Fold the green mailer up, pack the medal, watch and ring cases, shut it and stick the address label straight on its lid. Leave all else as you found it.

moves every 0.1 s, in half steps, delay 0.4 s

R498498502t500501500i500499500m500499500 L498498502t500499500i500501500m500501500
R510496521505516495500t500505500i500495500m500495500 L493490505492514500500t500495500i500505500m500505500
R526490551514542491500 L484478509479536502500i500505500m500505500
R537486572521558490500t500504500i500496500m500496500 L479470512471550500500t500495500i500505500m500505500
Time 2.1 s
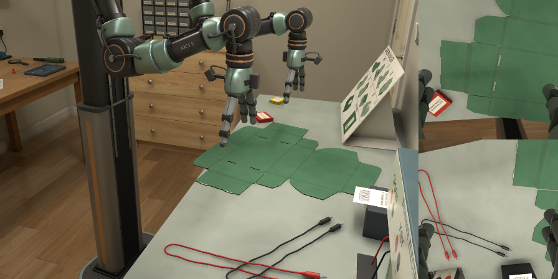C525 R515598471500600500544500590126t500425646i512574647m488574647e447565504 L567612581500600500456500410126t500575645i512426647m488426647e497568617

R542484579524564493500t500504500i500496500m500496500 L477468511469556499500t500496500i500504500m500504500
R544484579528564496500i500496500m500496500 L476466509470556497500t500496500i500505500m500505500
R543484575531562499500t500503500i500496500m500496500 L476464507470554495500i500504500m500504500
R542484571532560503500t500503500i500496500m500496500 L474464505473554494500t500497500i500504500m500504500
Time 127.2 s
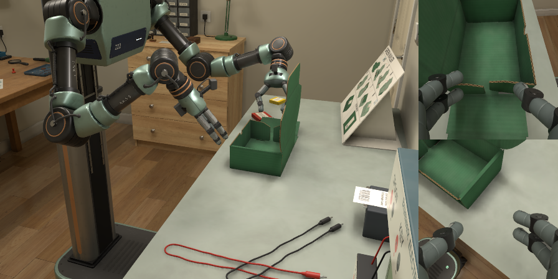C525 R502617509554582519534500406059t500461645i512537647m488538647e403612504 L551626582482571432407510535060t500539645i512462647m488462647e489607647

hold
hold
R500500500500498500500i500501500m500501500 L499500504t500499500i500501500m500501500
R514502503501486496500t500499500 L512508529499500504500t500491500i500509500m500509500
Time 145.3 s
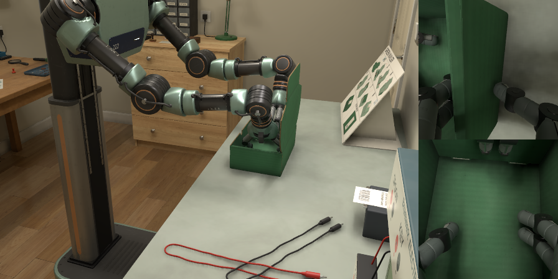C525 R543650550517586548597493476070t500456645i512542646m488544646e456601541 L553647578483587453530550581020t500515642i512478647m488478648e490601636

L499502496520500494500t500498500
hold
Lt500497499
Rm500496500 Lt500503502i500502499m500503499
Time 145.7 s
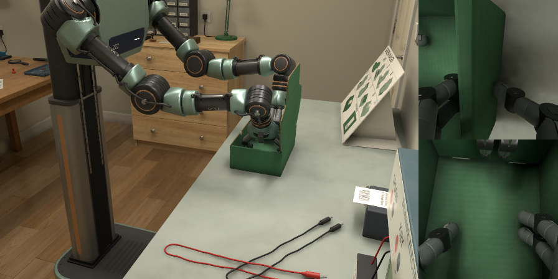C525 R543650550518586547597493476070t500456645i512542646m488544647e456601541 L553647577490595470533532589018t500515642i512479647m488480647e488599628

Lt500497500i500507498m500507498
Lt500491497i500511496m500512496
Lt500487495i500512496
Rt500503500 Lt500486494i500511496m500511496
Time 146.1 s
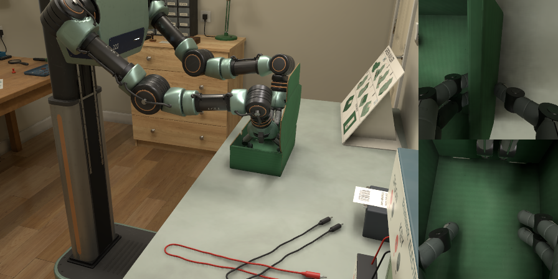C525 R543650550518586547597493476070t500456646i512542646m488543647e456601541 L553647577491597476533526591017t500514642i512480646m488480646e488598627

Rt500503501 Lt500484493i500512496m500512496
Lt500483492i500513495m500513495
Rt500504501m500496501 Lt500483491i500513495m500514495
Lt500480490i500516494m500516494
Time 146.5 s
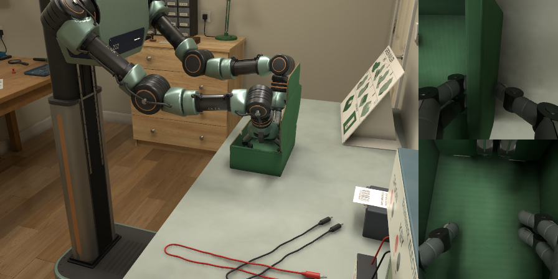C525 R543650550517586548597493476070t500455645i512542646m488543646e456601541 L553648577491597476533526591011t500513643i512484645m488484645e488598627

hold
hold
Rm500495500
Rt500504500
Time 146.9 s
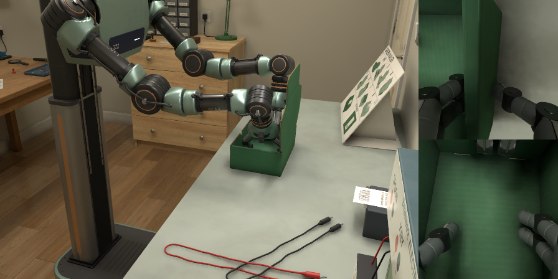C525 R543650549517586548597494476070t500456646i512542646m488543647e456601541 L553648577491597476533526591009t500512642i512486645m488486645e488598627

hold
hold
hold
L498498498498500500500
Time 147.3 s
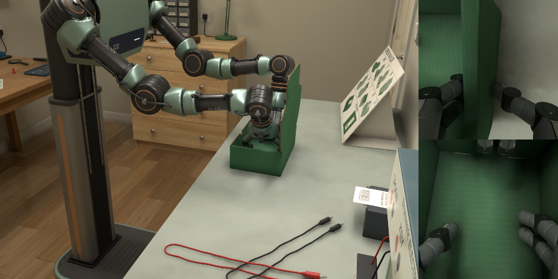C525 R543650549517586547597493476070t500456646i512542646m488543647e456601541 L553648577491597476533526591007t500511642i512487645m488487645e488598627

L500496498491500504500
Rt500505501 L500496500482500506500
L500496500478500507500
Rm500495501 L502496500476500507500
L502496500476500507500
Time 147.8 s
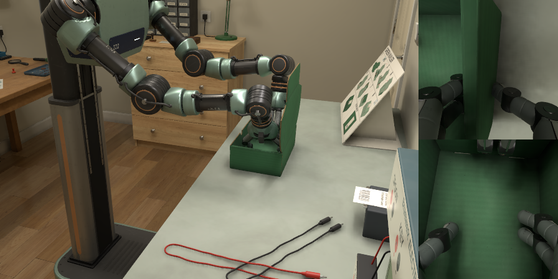C525 R543650550517586547597493476070t500455645i512542646m488543646e456601541 L553648577491596475533527591007t500511642i512487645m488487645e488599628

Rm500494501 L500494500478500507500
L500494500485500505500
Rt500506500
Li500516493m500517492
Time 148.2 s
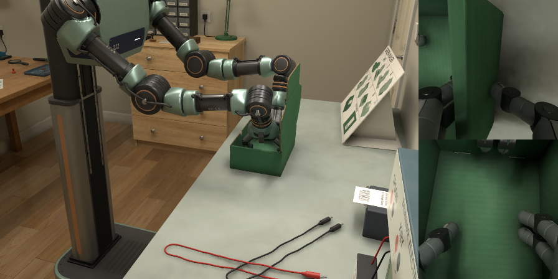C525 R543650549517586548597494476070t500455646i512542646m488543646e456601541 L554648578486591461531542585007t500510642i512486646m488486646e489601634

hold
L499494496500500500500
L499498494511500496500
Rt500507500 L497504493522500493500
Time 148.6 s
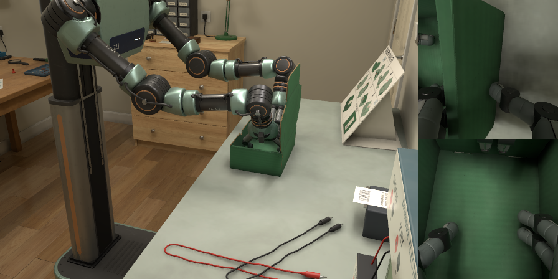C525 R543650549518586547597493476070t500455646i512542646m488543647e455601541 L554648578483587453529549582006t500509641i512486646m488486646e490601636

Rm500494500 L497510493526500491500
L498516491526500491500
L497516493517500496500
hold
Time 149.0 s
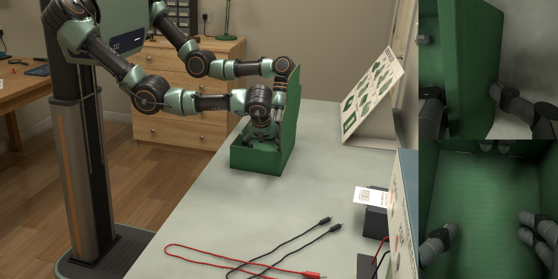C525 R543650550518586547597493476070t500456645i512542646m488544647e455601541 L554648578486591461531541586005t500509641i512487646m488487646e489601633

Rm500492500 Lm500514494
Rt500505501
R498522502m500492500 L499514496
R501508515511500496500m500491500 L499510496500500500500
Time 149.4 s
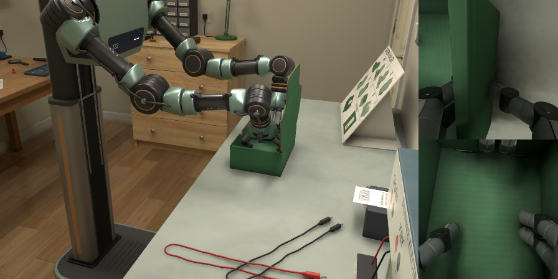C525 R542650550518586547597493476069t500457645i512542646m488544647e456601541 L554649578491595472532530590003t500508641i512488645m488488645e489599629

R505494532524500491500t500504500i500499500m500494500 L498506498
R509492543529502488500t500503500i500496500m500497500 L498506498
R511492543531502488500t500497500i500499500m500503500
R511494543530506492500
R513496544528512496500 L495506503
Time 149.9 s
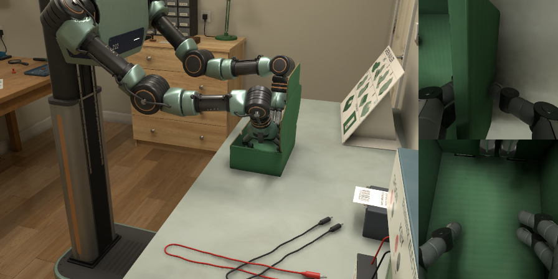C525 R543650553520582554597493476063t500461646i512542646m488539647e455602541 L554648578491595471532530590003t500508641i512488645m488488645e488599629

R514498546527516500500
R513498544524518503500
R512500539518516504500
R509502535512510503500
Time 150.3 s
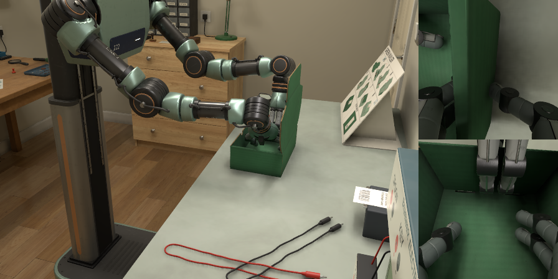C525 R547648563527567569595493469065t500458646i512541646m488541647e453603542 L554648577491595471532530590003t500508641i512488645m488488645e488600629

R504512519
R501520506
R497520503
Ri500502501
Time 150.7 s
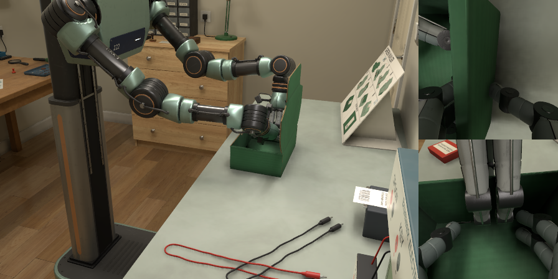C525 R550649571533558574591499459066t500458646i512541646m488541647e453604544 L554648577491595471532530590003t500508641i512488645m488488645e488600629

Rm500502501
Ri500503501m500503501
Lt500487493i500511495m500512495
Rt500501499i500504501 Lt500490496i500509497m500509497
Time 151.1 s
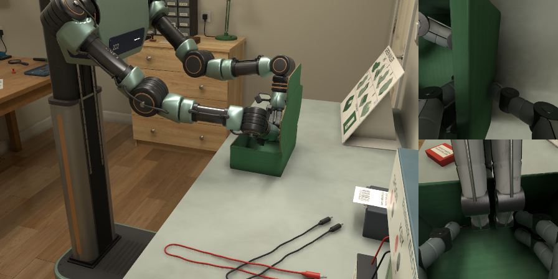C525 R551649571535556575591498458065t500457646i512540646m488540646e453603544 L554648577491595472532530590003t500508641i512488645m488488645e488599629

Rm500504501 Lt500494497i500506498m500506498
Lt500498499i500502499m500502499
R497518503501500506500i500505501m500505501 Lt500501500i500499500m500499500
Lt500501500i500498500m500498500
Rt500499501 Lt500502500i500497500m500497500
Ri500506501m500506502 Lt500503500i500497500m500497500
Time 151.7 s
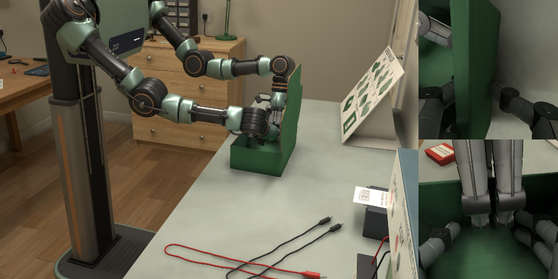C525 R551649572536556574591497458064t500458645i512540646m488540646e453604545 L554648577491595471532530590005t500509641i512488645m488487645e488599629

Li500497500
Ri500506501m500507502
R495518505 L502496502
Rm500508501 L500464500
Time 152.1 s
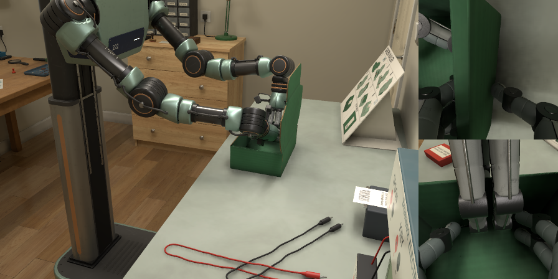C525 R551649571536556575591497458065t500458645i512540647m488539646e453604544 L554649577491595472532530590011t500512642i512485645m488484645e488599629

Ri500503500m500509501 L500430500502500500500t500507503i500497501m500497501
Ri500502500 L500420500504500501500t500507504i500498501m500498501
Rm500509501 L502422500504498501500t500506503i500498501m500498501
Rt500498500i500501500m500509501 L501446496503478507500t500498500i500502500m500502500
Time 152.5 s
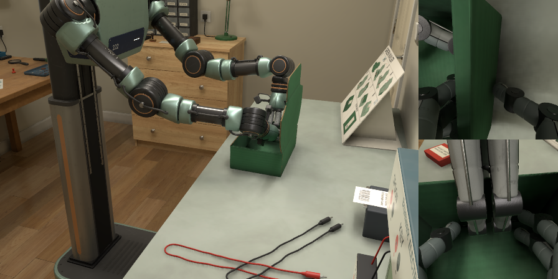C525 R551649571536556574591497458066t500458646i512543647m488539647e453604544 L553648577490595472532530590013t500514642i512483645m488483645e488599629

Rm500510501 L499468494503452515500t500498500i500502500m500502500
Ri500500499 L499486494504432519500t500495499i500503499m500504499
L501496496507422522500t500499501i500501501m500501501
Ri500499499m500511500 L501500496509416524500t500497499i500502499m500502499
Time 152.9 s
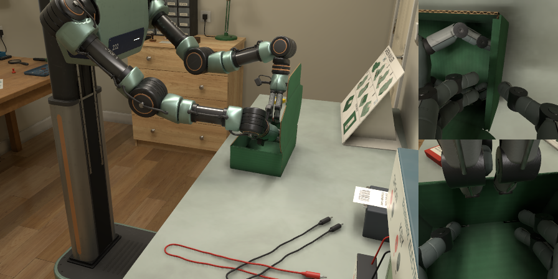C525 R551649571536556575591497458066t500458646i512544647m488540647e453604545 L553630577491596474526528593021t500520645i512481646m488481646e490595626

Rt500497500i500498500m500511501 L501500494509414524500t500500501i500501501m500500501
L501500494507414524500t500498500i500502500m500502500
Rm500512501 L501500496507414522500t500500501m500501501
L501498496509414524500i500501500
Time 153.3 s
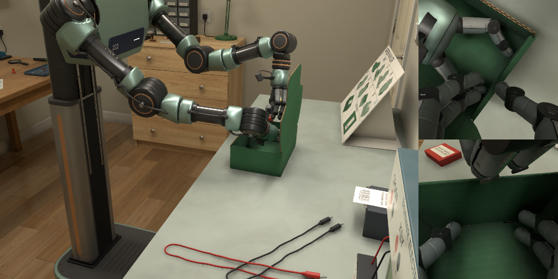C525 R551649571536556575591497458066t500458646i512543646m488540646e453604545 L553628575491596473468522592016t500516645i512483646m488484646e490594625

Rm500513501 L501498496509418523500
Ri500498500 L500500498505450513500
hold
Rm500514501 L502500500500498502500
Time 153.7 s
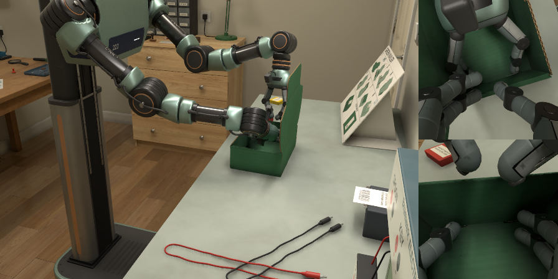C525 R551649571536556575591497458066t500458645i512542646m488540646e453604545 L553628574491596474421509560013t500515645i512485646m488485647e490594624

hold
L502500502
Ri500498501m500515501 L502504502
L504510501502500498500
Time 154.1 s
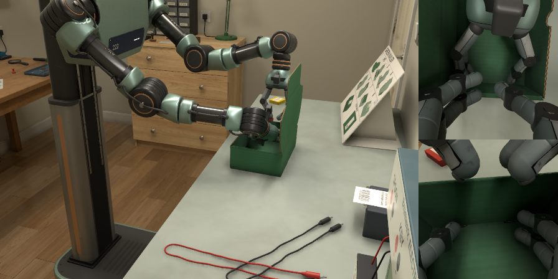C525 R551649571536556575591497458066t500458645i512542646m488540646e453604545 L553628573491596474406500534014t500516646i512485646m488485647e490593624

L504518501
Ri500497500 L504522499504500499500
R497516503m500515500 L504522501504502499500
R499512504 L504520501m500498500
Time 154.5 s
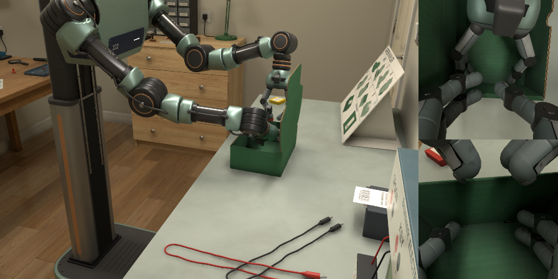C525 R551649572536556575591497458067t500457645i512542647m488540646e453604545 L553629573491596474406500534014t500516646i512485646m488485647e490593624

R502504502m500515500 L501522504
R503498503499502506500 L499522504m500495503
R505494503 L497524505m500493504
R503494503t500501500m500505500 L494530507m500491505
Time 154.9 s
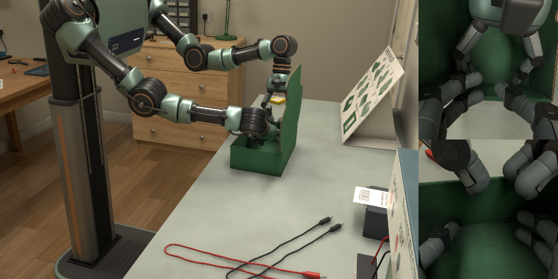C525 R550649572536556574591498458068t500457645i512542647m488541647e453604545 L554631572493597477406501535012t500516646i512485646m488489645e490593623

Rm500497500 L494536507m500489506
Rm500489500 L492542507m500487507
Rt500502501i500501500m500488500 L492546508m500485509
Rt500501500m500491500 L500514502m500498501
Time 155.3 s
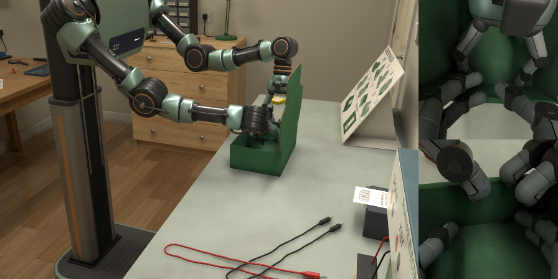C525 R551649571535557574590499457075t500455645i512540647m488555647e453604545 L555633572493597477406502535011t500516646i512485646m488491642e490593623

Rt500501500i500502500 Lm500504498
L494496501m500506497
hold
hold
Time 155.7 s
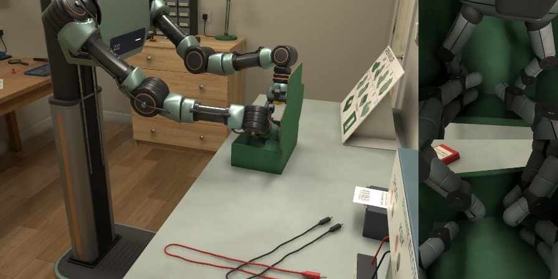C525 R552649572535557574590500457068t500457646i512540647m488545647e453604545 L554639573492597477406500535017t500516646i512485646m488479649e489595624

hold
L499498504
L497496505
hold
